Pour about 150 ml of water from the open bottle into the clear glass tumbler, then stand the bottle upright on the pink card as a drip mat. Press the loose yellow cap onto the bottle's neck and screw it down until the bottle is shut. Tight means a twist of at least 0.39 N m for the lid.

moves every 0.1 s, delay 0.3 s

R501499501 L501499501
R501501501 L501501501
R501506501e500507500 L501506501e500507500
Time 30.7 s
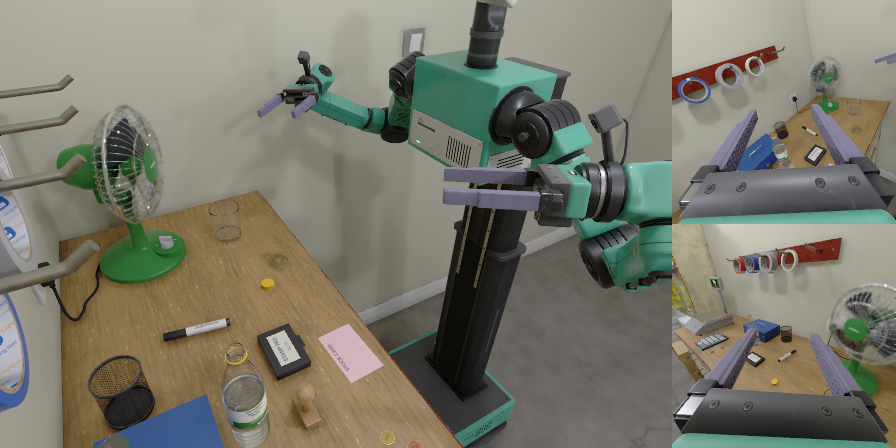C535 R467589487460507408409513540080e548624560 L533566362403507524525520595080e618615387

R501513501e500514500 L501512501e500513500
R501518501e500519500 L501517501e500519500
R501522501e502521499 L501522501e500522502
R501524501e502522498 L501524501e500524503
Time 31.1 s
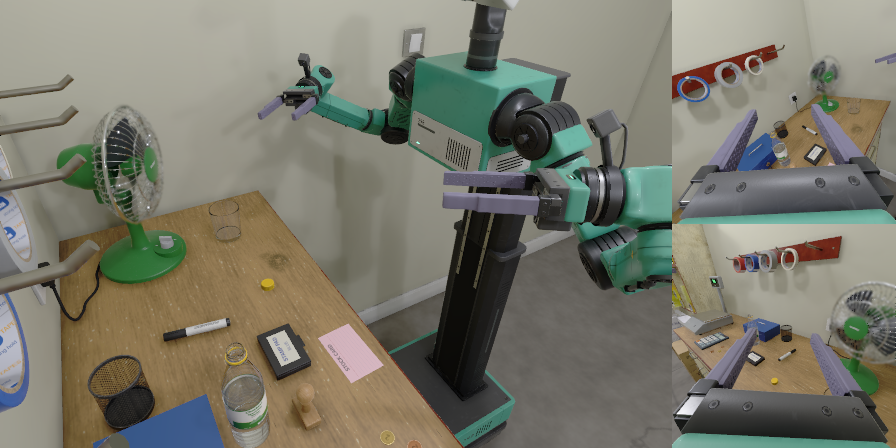C535 R467591487460507408409513540080e548625560 L533568362403507524525520595080e618616388

R501523501e502521499 L501523501e500523502
R501521501e500521500 L501521501e500521501
R501520501e500521500 L501520501e500520500
R500519501e499520501 L501518501e500519499
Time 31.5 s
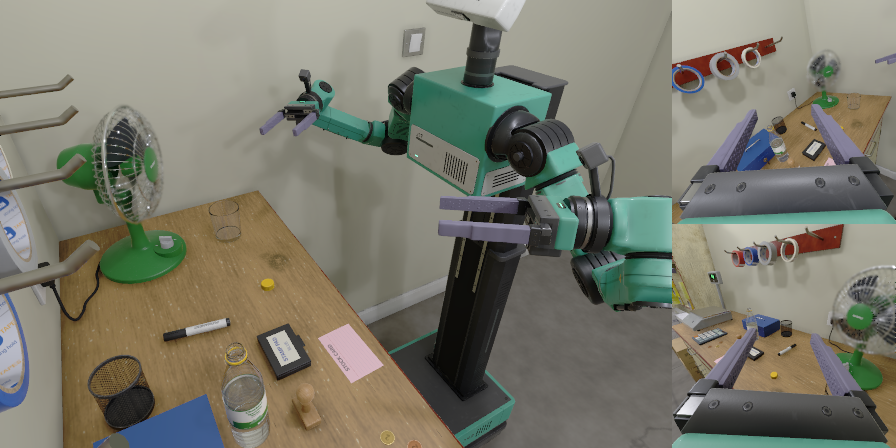C535 R467601487460507408409513540080e549634559 L533578362403507524525520595080e618625388

R500519501e499520501 L501518501e500520499
R501519501e499520501 L501519501e500520500
R501519501e500520500 L501520501e500520500
R501519501e500520500 L501519501e500520500
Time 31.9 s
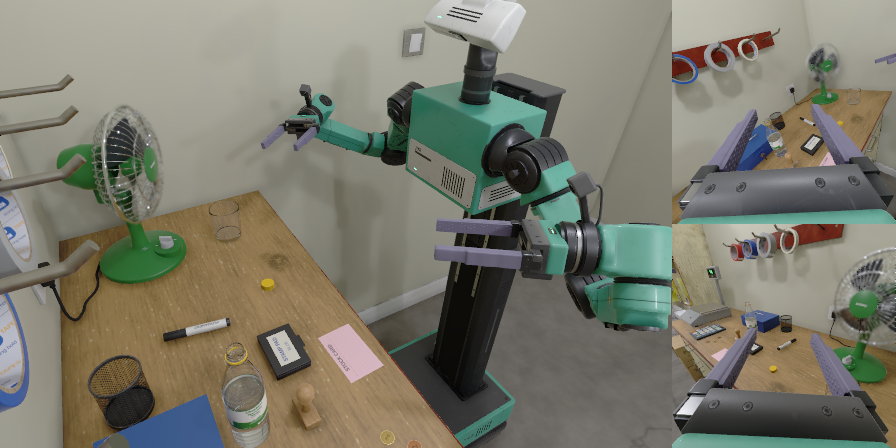C535 R467610487460507408409513540080e549643559 L533587362403507524525520595080e618634388

R501519501e500520500 L501519501e500520500
R501519501e500520500 L500518501e500520500
R501519501e500520500 L500519501e500520500
R501518500e499520501 L501518501e501520499
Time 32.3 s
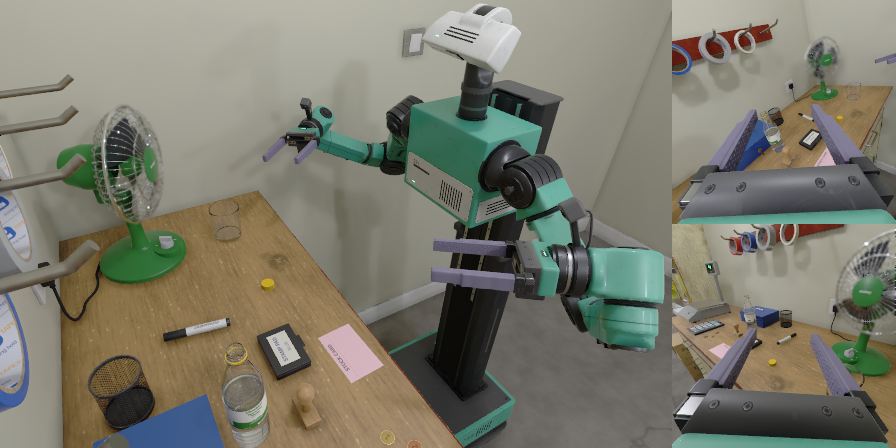C535 R467619487460507408409513540080e549652559 L533596362403507524525520595080e618643388

R501515500e497519502 L501515501e501518497
R501509501e496514502 L501509501e500512497
Re498505501
hold
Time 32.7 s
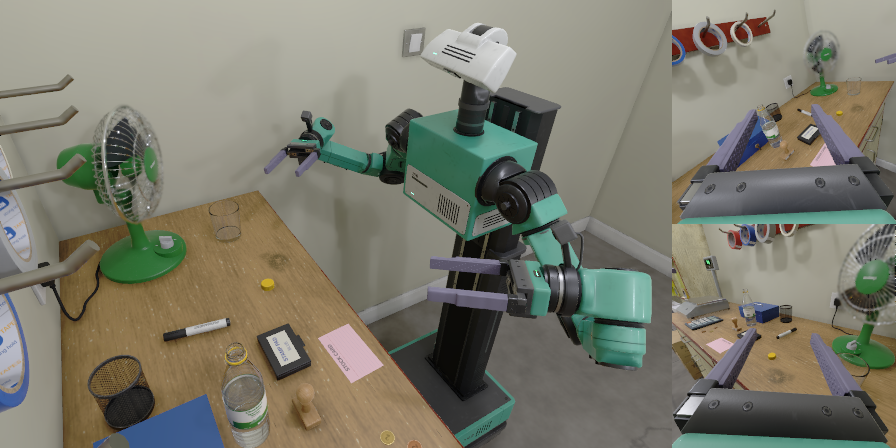C535 R467627486460507408409513540080e549661559 L533604362403507524525520595080e618652388

R501500501
hold
hold
L493505500501498500500
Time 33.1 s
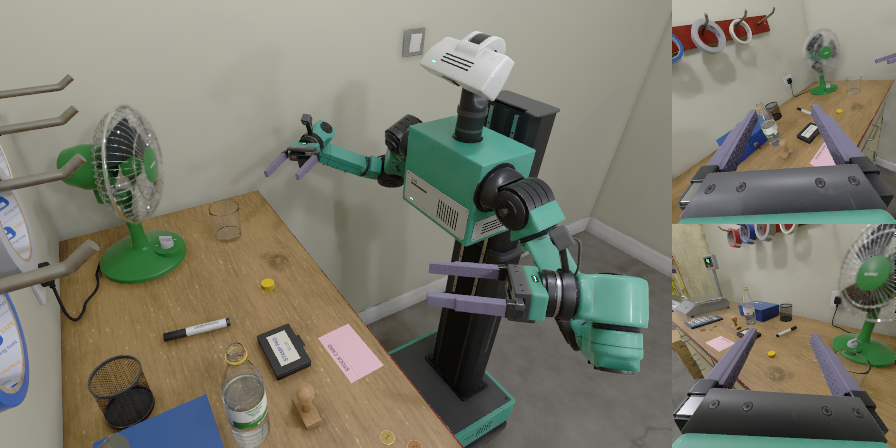C535 R467629487460507408409513540080e548664560 L533605362403507524525520595080e618655387

L485511498502495499500
L477517496502492498500
L472521495503491498500
L467525495504489498500
L464527494504488498500
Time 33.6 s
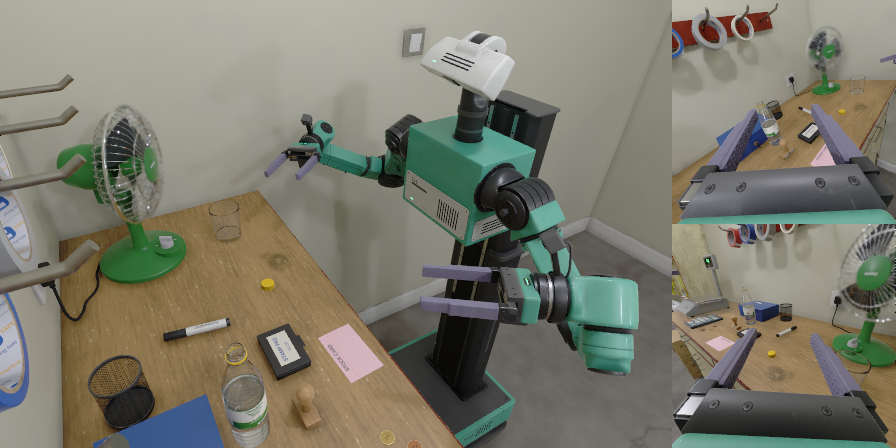C535 R467629487460507408409513540080e548664560 L530608361402508521522519596080e618656388

L463528493504487497500
L462529493505487497500
L462529493505487498500
L463529493504487498500
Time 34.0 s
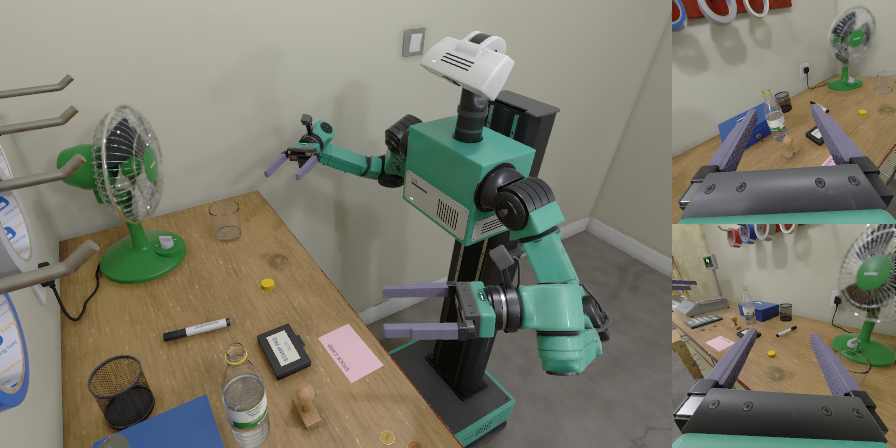C535 R467629487460507409409513540080e548664560 L515618359401510506507513599080e617658390

L464528493504487497500e486498492
L466527494504488497500e479501493
L469524495504489498500
L474521495504490498500
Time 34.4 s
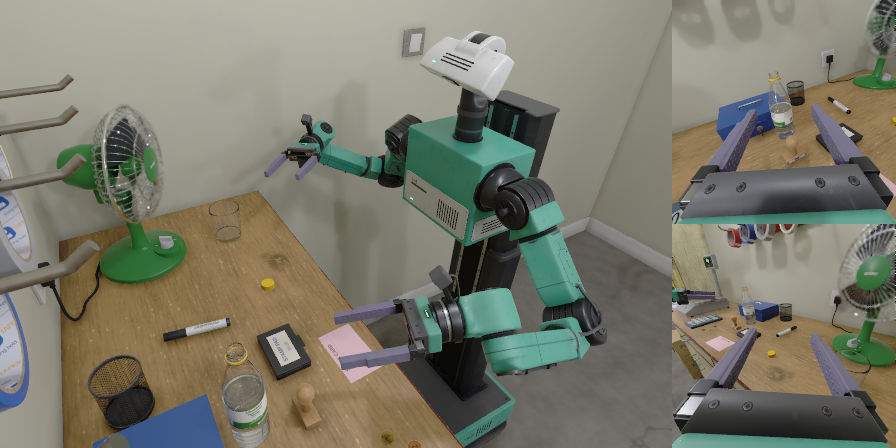C535 R467629487460507409410513540080e548664560 L498631356402514488489506599080e614658389

L481515496503493498500
L487511497502495499500
L493506499
hold
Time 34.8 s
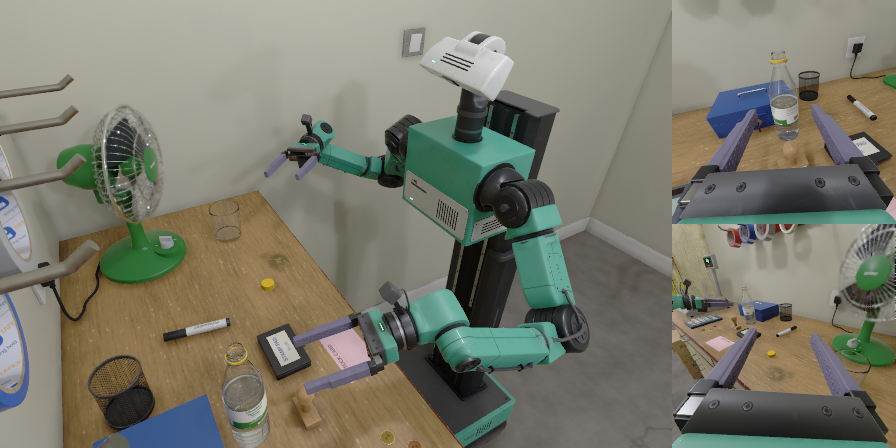C535 R467629487460507409410514540080e548664560 L484642354405519474473501596080e605660387

L501499500
hold
hold
hold
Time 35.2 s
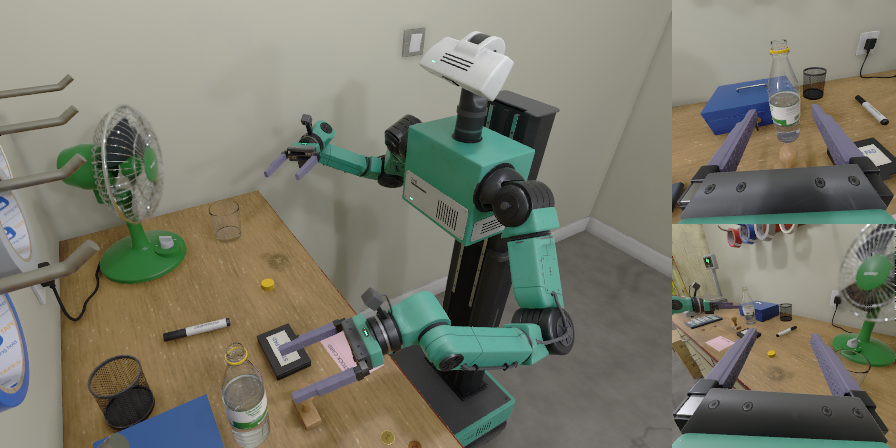C535 R467629487460507408409513540080e548664560 L480645353407520470469500595080e600661388

hold
L502499501
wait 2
L501499500
hold
L496500498500499500500
L486502496
L475505493
